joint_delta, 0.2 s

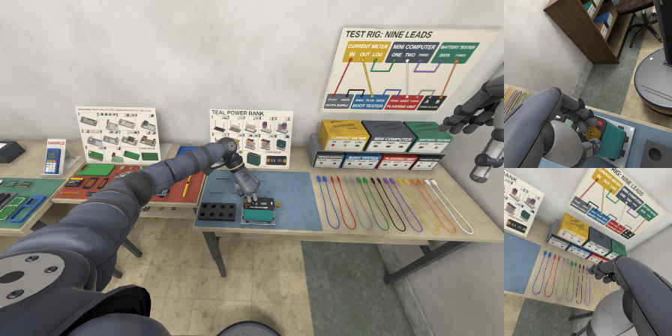R joints 113 53 -69 120 -93 102 -114, 444 -192 560, 0 0 -100, 100 0 0, 96, tips 15 -12 123, 21 106 124, 4 106 125, -13 107 122, -28 104 102. L joints 53 36 -62 67 99 -83 -94, 525 199 121, 0 0 -100, 41 91 0, 14, tips 16 -33 124, 24 -62 126, 6 -61 124, -10 -43 56, -22 -42 51. Torso joints 881. Base. Camera 126 28 741, 66 24 -71, 34 -94 0

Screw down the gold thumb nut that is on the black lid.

R501499500500501501501500 L547434464406481376305486t499489496i499507497m500505498r500500500l501501501 B500500500
